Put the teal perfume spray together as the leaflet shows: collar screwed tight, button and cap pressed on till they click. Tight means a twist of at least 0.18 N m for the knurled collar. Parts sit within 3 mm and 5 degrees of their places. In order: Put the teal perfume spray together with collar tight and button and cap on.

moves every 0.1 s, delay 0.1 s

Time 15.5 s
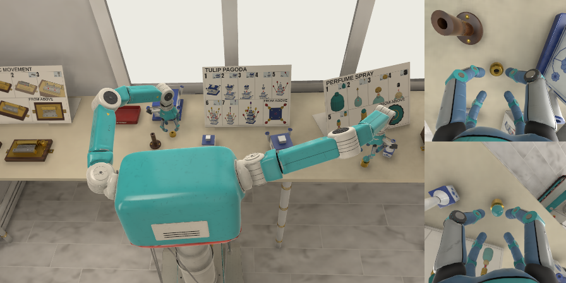C549 R644836509500600500401500513051t500468623i532500623m500532623r468500623e592762462 L423842567500600500426500567051t500532623i532500623m500468623r468500623e374758522

L499525501i496500500m500505500
L500522500501500499500t500496499i494500499m500507499r506500499
L500518499t500487495i482500493m500519493r518500493
L500513500t500496499i495500499m500505498r505500499
L500507500t500504502i504500502m500495502r496500502
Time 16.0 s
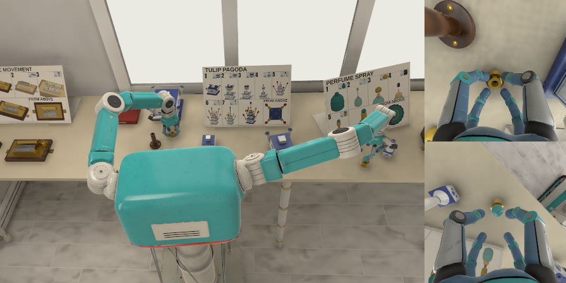C549 R644836509500600500401500513051t500468623i532500623m500532623r468500623e592762462 L423854567500600500426500567025t500520621i519500620m500482620r481500620e376765523

Li510500505m500490504r491500504
L499503499t500503501i508500504m500495502r501500502
hold
hold
Li507500504m500501500r501500500
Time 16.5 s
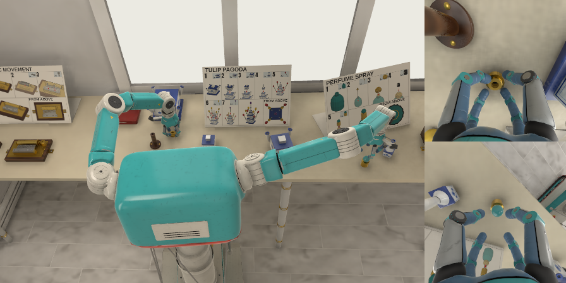C549 R644836509500600500401500513051t500468623i532500623m500532623r468500623e592762462 L423854567500600501426500567037t500526623i518500619m500475623r479500623e376766523

Lt500494498i499500501m500509497r508500496
hold
hold
Lm500504499r506500498
Lt500498500i498500501
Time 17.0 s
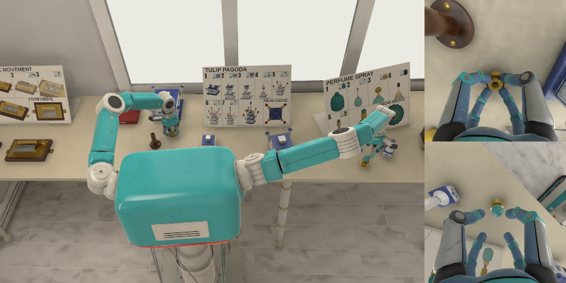C549 R644836509500600500401500513051t500468623i532500623m500532623r468500623e592762462 L423854567500600501426500567025t500520621i518500619m500482621r482500621e376766523

hold
hold
Lt500498500m500503499r506500499
Lt500497499i496500500m500505498r507500497
L500499495500499500500t500496499i495500500m500506498r509500497e503495500
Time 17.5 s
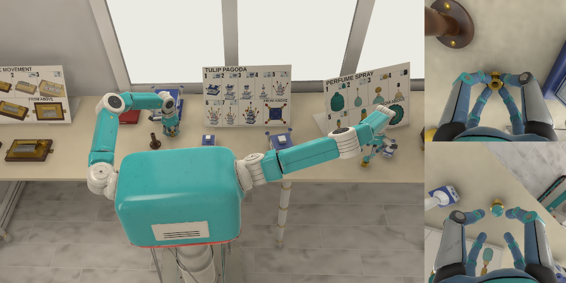C549 R644836509500600500401500513051t500468623i532500623m500532623r468500623e592762462 L423854567501600501426500567023t500519622i518500620m500483621r483500622e376766523

L501489489500497500500t500496498i493500499m500508497r510500496
L504475481500494500500t500495498i492500497m500509496r512500495
L506459475500490500500t500495498i492500497m500508497r510500496
L506451470500487501500t500495499i494500498m500506498r507500498
L505451468499486501500t500504503i507500505m500492505r490500505
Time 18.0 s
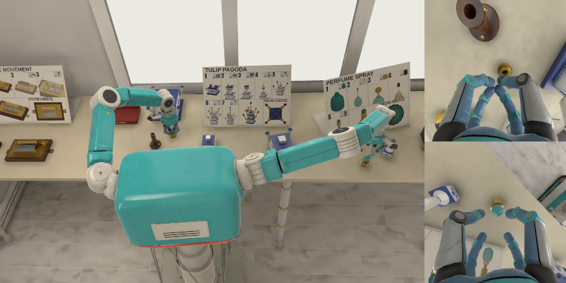C549 R644836509500600500401500513051t500468623i532500623m500532623r468500623e592762462 L425842559500600501419500558008t500513619i510500618m500491618r494500618e374755521

L503468478499490500500t500498500i497500500m500504499r502500499
Lt500505503i507500504m500493504r490500504
hold
L500499500500500500500t500506502i508500503m500491503r490500503
L499502505500503500500t500511501i513500501m500487501r486500501
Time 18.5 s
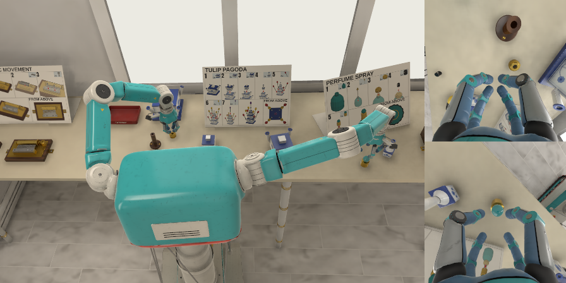C549 R644836510500600500401500513051t500468623i532500623m500532623r468500623e592762462 L426832552500600500413500549018t500517622i515500622m500485622r485500622e372743516

L497507513500507500500t500512501i513500501m500487501r487500501
L496511519500510500500t500509500
L496512520500512500500
L496513519500514500500
L497515518500514500500
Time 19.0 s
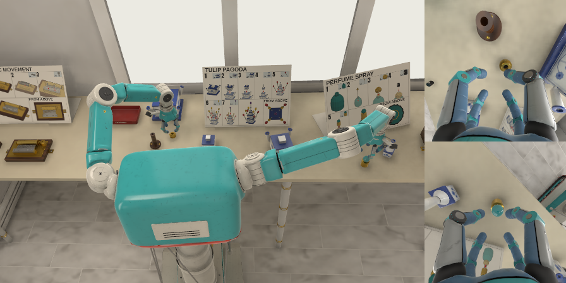C549 R644836509500600500401500513051t500468623i532500623m500532623r468500623e592762462 L424837560500600500421500562044t500529623i528500624m500472623r472500623e373750519

L497518514500512500500
L498521509500511500500
L499520505501507499500
L500518502
L500515500500500500500
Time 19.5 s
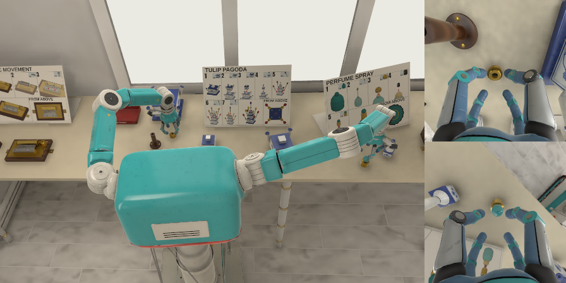C549 R644836509500600500401500513051t500468623i532500623m500532623r468500623e592762462 L423847566500600500434500575045t500529623i529500624m500471624r471500623e374761522

L500514499
L500512500
L500512499
L500508499
hold
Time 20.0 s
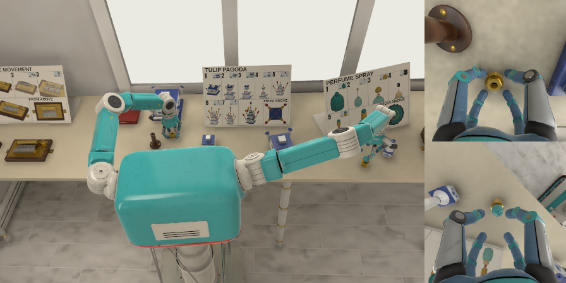C549 R644836509500600500401500513051t500468623i532500623m500532623r468500623e592762462 L423855566500600500434500575045t500529623i529500624m500471624r471500623e376766523

hold
L499499499t500499501i497500500m500503500r502500500
Lt500490501i489500500m500511500r511500500
Lt500490500i491500500m500509500r509500500
L500499499t500490496i485500494m500515494r515500494
Lt500497499i496500499m500504499r503500499
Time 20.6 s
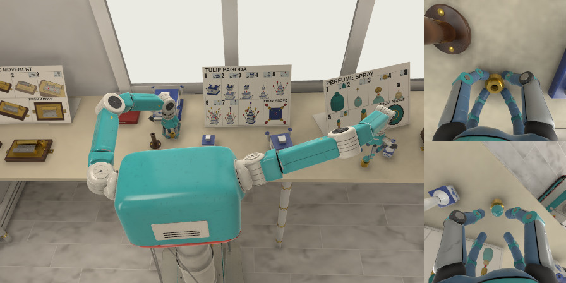C549 R644836509500600500401500513051t500468623i532500623m500532623r468500623e592762462 L423856566500600500434500575031t500522624i522500624m500478624r478500624e376767523

Lt500486493i480500490m500520490r519500490
Lt500474486i466500478m500534478r534500478
Lt500467476i457500462m500543462r543500463
L500497499r542500464
L500487499i458500463m500542463
